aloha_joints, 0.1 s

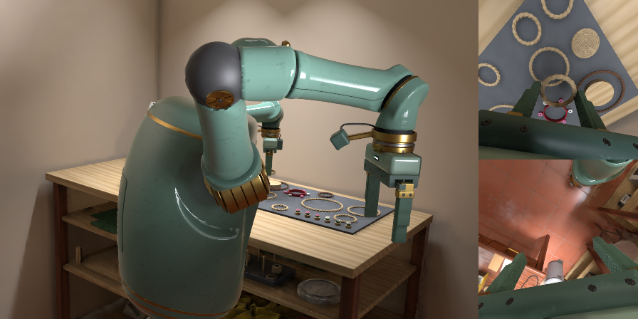R joints 38 137 -15 122 164 -98 42, 324 -422 278, 0 0 -100, 0 100 0, 110. L joints 117 104 -97 92 126 -118 19, 335 640 100, 0 0 -100, 15 99 0, 56. Torso joints 218. Base. Camera -35 -1240 565, 14 97 -22, 99 -13 5
[2.046, 1.816, -1.699, 1.607, 2.206, -2.054, 0.333, 0.51, 0.670, 2.386, -0.264, 2.130, 2.865, -1.709, 0.730, 1.00, 0.218, 0.000, 0.000, 0.000]

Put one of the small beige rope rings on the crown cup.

[2.076, 1.959, -1.681, 1.650, 2.217, -2.132, 0.277, 0.42, 0.667, 2.384, -0.264, 2.131, 2.860, -1.707, 0.731, 1.00, 0.219, 0.000, 0.000, 0.000]
